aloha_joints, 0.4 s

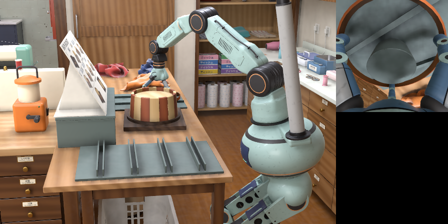R joints 48 43 73 9 58 1, 392 -450 28, 0 0 -100, 61 -79 0, 142, tips 0 -97 137, 82 48 138, -84 48 138. Torso joints 180. Base. Camera 366 1737 633, -1 -95 -30, -100 1 0
[0.829, 0.743, 1.270, 0.162, 1.005, 0.010, 1.00, 0.000, -0.097, 0.137, 0.082, 0.048, 0.138, -0.084, 0.048, 0.138, 0.180, 0.000, 0.000, 0.000]

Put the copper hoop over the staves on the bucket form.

[0.831, 0.735, 1.269, 0.161, 1.014, 0.010, 1.00, 0.000, -0.105, 0.131, 0.094, 0.054, 0.128, -0.093, 0.054, 0.130, 0.180, 0.000, 0.000, 0.000]
